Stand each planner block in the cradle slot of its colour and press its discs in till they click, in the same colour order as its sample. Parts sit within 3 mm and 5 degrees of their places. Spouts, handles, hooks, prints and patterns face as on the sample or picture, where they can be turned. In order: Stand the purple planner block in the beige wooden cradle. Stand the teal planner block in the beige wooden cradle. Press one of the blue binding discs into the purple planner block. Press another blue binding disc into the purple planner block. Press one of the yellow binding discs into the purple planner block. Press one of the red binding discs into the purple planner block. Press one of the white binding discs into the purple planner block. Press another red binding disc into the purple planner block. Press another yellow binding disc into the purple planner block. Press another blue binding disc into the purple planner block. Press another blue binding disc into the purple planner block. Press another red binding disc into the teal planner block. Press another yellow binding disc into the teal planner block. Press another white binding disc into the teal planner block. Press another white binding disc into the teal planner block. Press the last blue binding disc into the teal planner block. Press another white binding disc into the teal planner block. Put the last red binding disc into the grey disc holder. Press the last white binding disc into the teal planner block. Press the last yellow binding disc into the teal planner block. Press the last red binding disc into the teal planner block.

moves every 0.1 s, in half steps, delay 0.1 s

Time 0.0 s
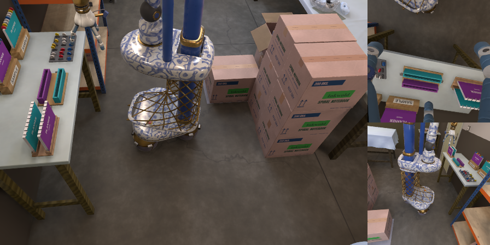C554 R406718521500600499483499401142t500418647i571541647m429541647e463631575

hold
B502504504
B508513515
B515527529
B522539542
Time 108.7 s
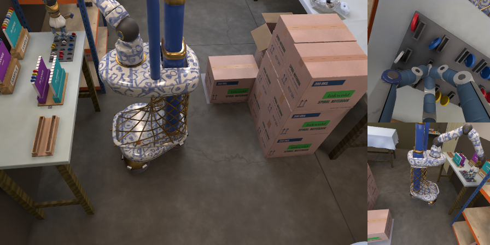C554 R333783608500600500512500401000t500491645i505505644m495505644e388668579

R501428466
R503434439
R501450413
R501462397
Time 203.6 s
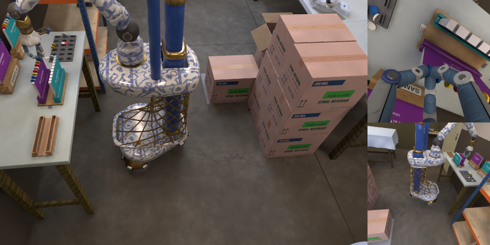C554 R331753529500600500513500401001t500491645i506506645m495506644e399646535

Ri501501500m499501500
Rt500498500i502501500m499501500
Rt500496500i503501500m498501500
hold
Rt500496500
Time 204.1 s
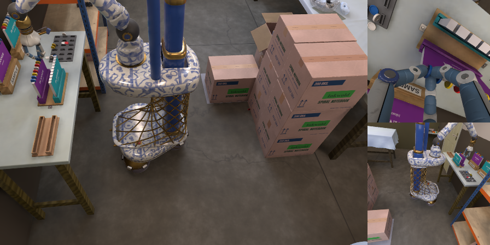C554 R331754529500600500513500401005t500489644i507507644m493508644e399646535

hold
R500500500t500497501i502501501m498501501
R500490500m497501501
R500480500i502501501
R501472503t500501501i503501501m497501501
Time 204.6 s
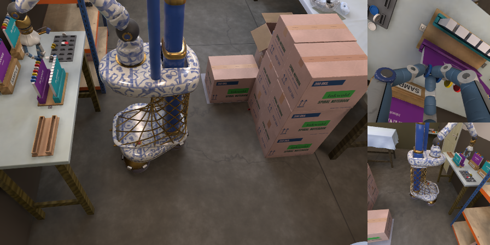C554 R331753529500600500513500401010t500485644i509508644m491508644e399645535

R500474504t500499501i504501501m496501501
R498484503t500498501i505501501m496500501
Rt500497501i504500501m496500501
Rt500498501m497500501
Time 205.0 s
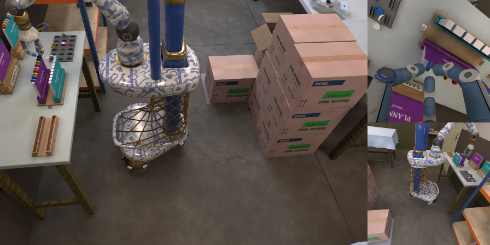C554 R331748529500600500513500401016t500484645i513509646m487509645e401644536

Rt500501501i500499501m500499501
Rt500503501i497498501m502498501
Rt500504500m503498500
Rt500505500i496497500m504497500
Rt500505500i495497500m504497500
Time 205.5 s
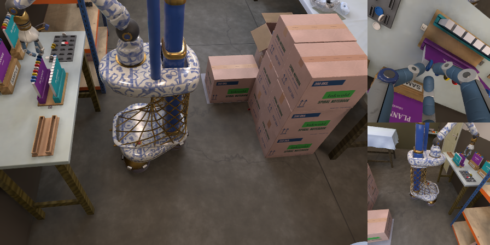C554 R331748529500600500513500401013t500486647i513508647m487507647e401644536

Rt500505500i495497500m504498500
Rt500505500i495497500m505498500
Rt500505500i495497500m505498500
Rt500504500m505497500
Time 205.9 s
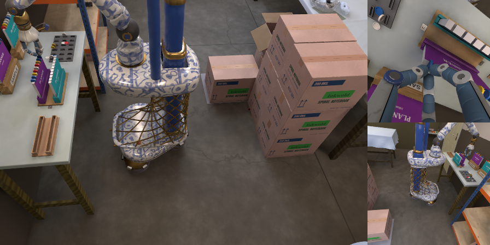C554 R331748529500600500513500401002t500492647i508504647m492505647e401644536

R500504500t500503498i495497497m504497498
R500510500t500505497i492495495m506496496
R500514500t500506497i492495496m506496496
R500512500t500506498i493496497
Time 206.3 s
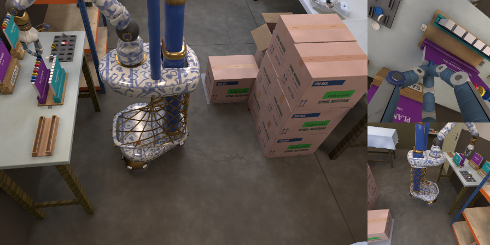C554 R331749529500600500513500401000t500493647i506504647m493504647e401644536

R499518502
R499522502
R501528503t500505497i494497497
R501532503
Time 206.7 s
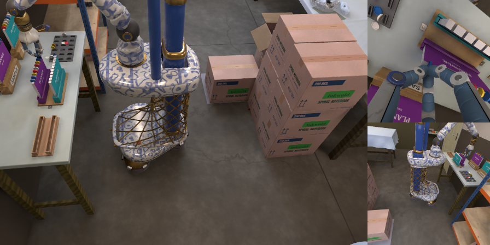C554 R331750529500600500513500401000t500493648i505503647m493503647e400644536

R501534503i495498498
Rt500508496i492496496m510496495
R500532504i491496497m510496496
hold
R500528504
R500516504t500504497i495498498m505499497
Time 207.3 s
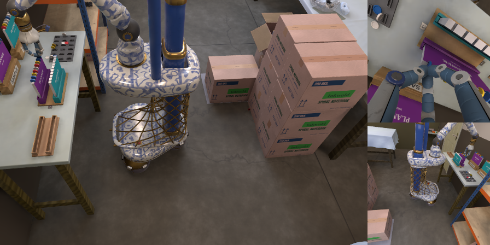C554 R331750529499600500513500401000t500492647i506502646m492502646e400645536

R500504504t500496499i504503500m498503499
R499500502t500490500i509506501m493506500
R499494502i511506501m492505500
R502478501i509505501
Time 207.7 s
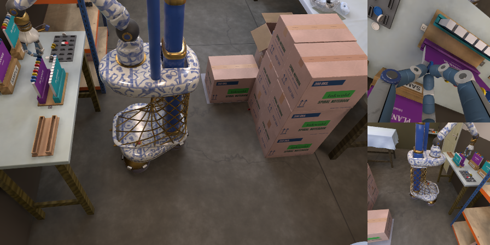C554 R331750529500600500513500401009t500486646i510506646m489506646e401645536

R502468508t500501500i502501500m499501500
R503486539500504500500t500502500i499499500
R504514574500506500500
R507534596500506500500
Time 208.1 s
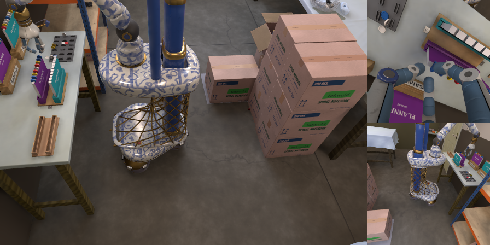C554 R332746535500600500511500401016t500485647i515508647m486508646e403643537

R510542603500506500500
R509546604500508500500
R508548603500508500500
R508548603500506500500
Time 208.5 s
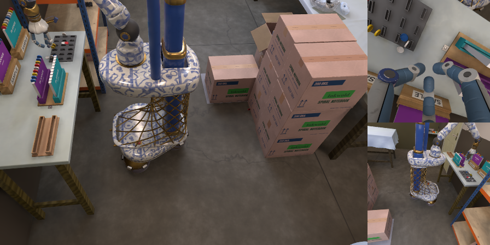C554 R333755556500600499506499400015t500485647i514508646m486508646e400645545

R509548604502506501500
R509548604502508501500
R509546602500508500500
R508546603500508500500
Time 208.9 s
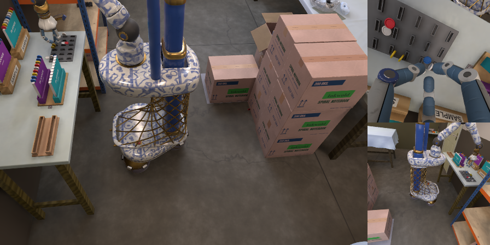C554 R335765578500600500501500400015t500485647i514508646m486508646e395650555

R509546602502506501500e475538548
R508544595502506501500
R507540580502506501500
R504538553
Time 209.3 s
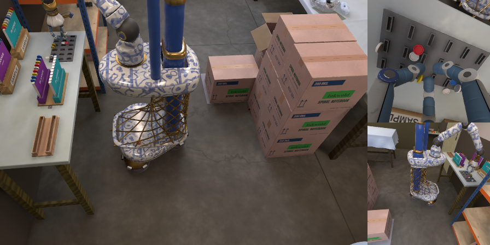C554 R337775598500600499497499400015t500485647i514508646m487508646e390658565

R501536526
R500522507
R501508503
R500500500
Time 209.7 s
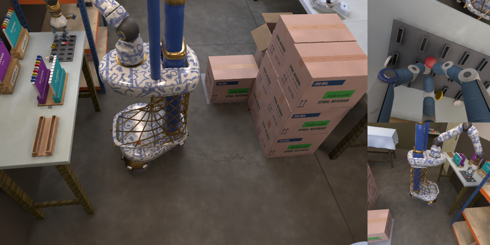C554 R337781604500600500496500400015t500485647i514508646m487508646e388663571

hold
R500500500500502500500t500503500i498499500m501499501
R500500500500506500500t500505500i496498500m503498501
R501500498500508500500t500505500i496498500m504498500
R501500498500510500500t500505500i496498500m505497500
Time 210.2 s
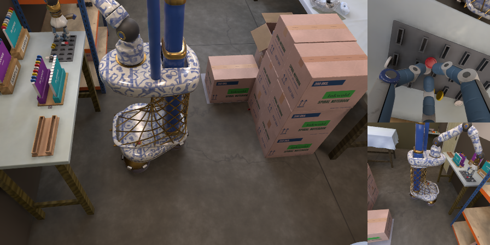C554 R337781604500600500494500400012t500487647i512507647m487508647e388663571

R501500498500512500500t500505500i496497500m505497500
R501500498500514500500t500505500i496497500m505497500
R501500498500514500500t500504500i495497500m505497500
R500500500500512500500t500502499i498499499m503498499
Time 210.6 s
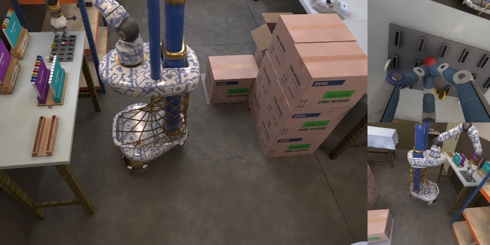C554 R337781603500600500485500401001t500493647i508505647m492505647e387663570

R502500501500512500500t500506497i494497496m507496496
R501502498500512500500i494496496
R501502498500512500500m506496496
R501504498500512500500
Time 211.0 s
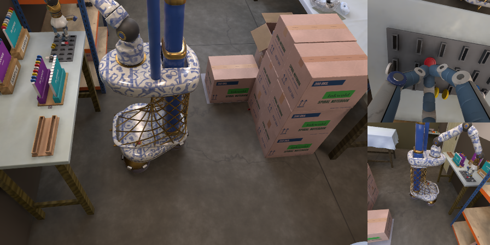C554 R338781603500600500477500403000t500494647i507504647m494504647e387663569

R500506500500510500500
R500512500
R500518500500502500500
R500522500
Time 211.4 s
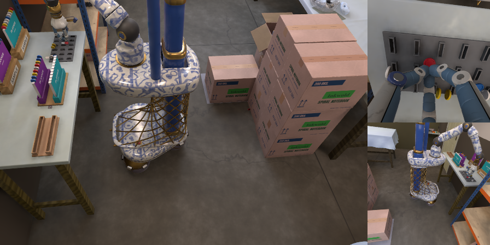C554 R338782603500600500470500405000t500494647i507504647m494504647e386664569

R500520500m506496497
R500512500
Ri494497497
R500504500
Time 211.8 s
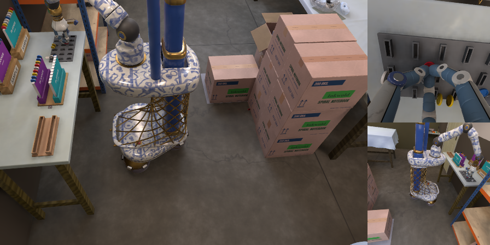C554 R338786603500600500470500405000t500494647i507504647m494504647e385666570

Rt500505497
Rm505497496
Rm505497497
Rt500504498
R500502500i495497497
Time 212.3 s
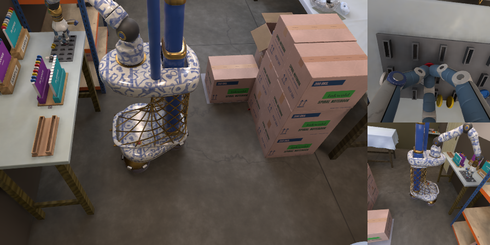C554 R338786603500600500470500405000t500494647i507505647m494505647e385666570

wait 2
Rt500513492i484490489m516490489
Rt500525483i471483475m529483474
R500502500t500532474i463478461m537478460
Rt500532475i464479462m537478461
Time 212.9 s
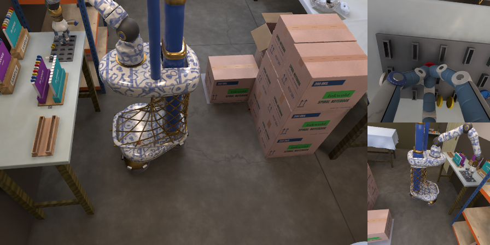C554 R338787603500600500470500405000t500495646i506504646m495504646e385666570

Rm536478462
Rt500531476i464478463m536477462
hold
R501502498
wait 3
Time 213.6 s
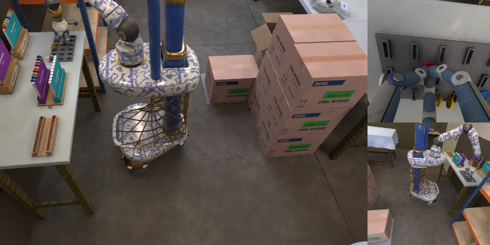C554 R338787603500600500470500405000t500496646i505504646m496504646e385666570

R508502502
R514502503
R518502505
R516502504
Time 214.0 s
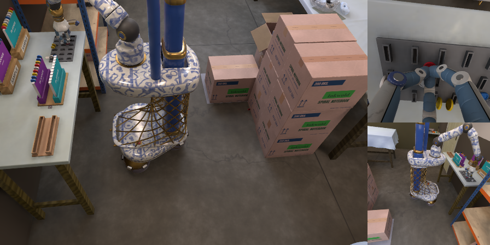C554 R339787603500600500470500405000t500496646i505504646m496504646e385666570

R518504505
R519502504
R519502504
R516504504
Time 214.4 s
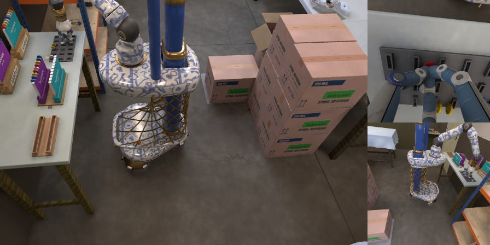C554 R343787604500600500470500405000t500496646i505504646m496504646e387664571

R516504504
R519506504
R519508504
R516510504
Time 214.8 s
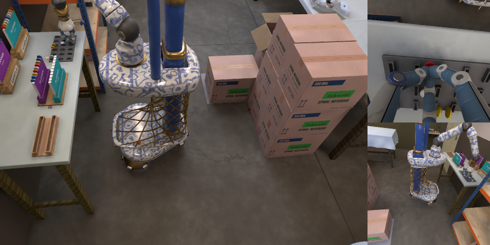C554 R346787605500600500470500405000t500496646i505504646m496504646e389663572

R510510503
R504508500m536478463
R503498499t500522484i472483475m527482475
R503484499t500504495i491494492m508493492
